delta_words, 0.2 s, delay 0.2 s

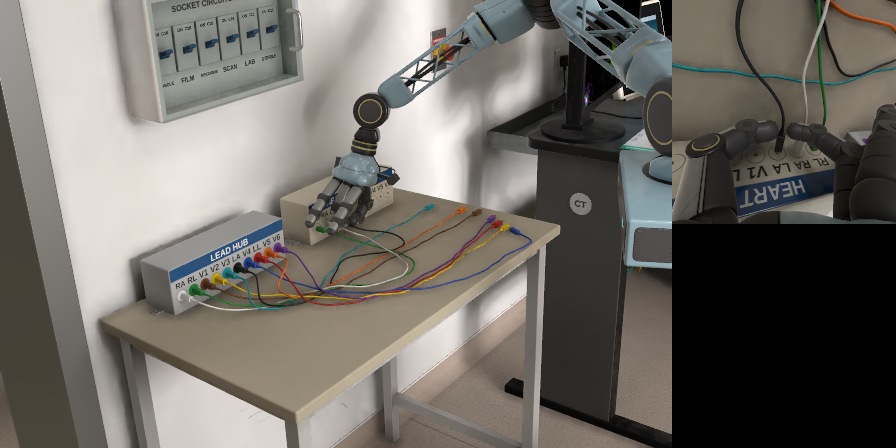R -18 765 1832, -26 95 -16, -51 -28 -81, 9, tips 0 -19 158, 30 120 161, 0 14 160, -30 119 161. Base. Camera 799, -2 38 92, 100 6 0

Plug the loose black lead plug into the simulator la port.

R left 3 up 2 away 2 tipaway 0 close 6t500502500i500504496m500495499r500505495 B500500500
